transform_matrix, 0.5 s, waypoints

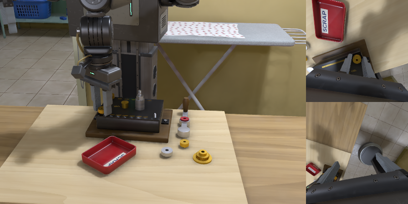R 457 -192 1138, 1 1 -100, -73 -68 -1, 110. L 568 130 962, 0 0 -100, -43 -90 0, 30. Base. Camera 1326 458 1390, -87 -22 -45, -25 97 1
right matrix: 0.684 -0.730 0.006 0.457 -0.730 -0.684 0.006 -0.192 0.000 -0.008 -1.000 1.138; gripper: 0.110
left matrix: 0.901 -0.433 -0.004 0.568 -0.433 -0.901 0.003 0.130 -0.005 -0.001 -1.000 0.962; gripper: 0.030
base: 0.000 0.000 0.000

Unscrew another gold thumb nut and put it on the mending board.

left matrix: 0.039 -0.999 0.000 0.568 -0.999 -0.039 0.005 0.130 -0.005 0.000 -1.000 0.962; gripper: 0.031
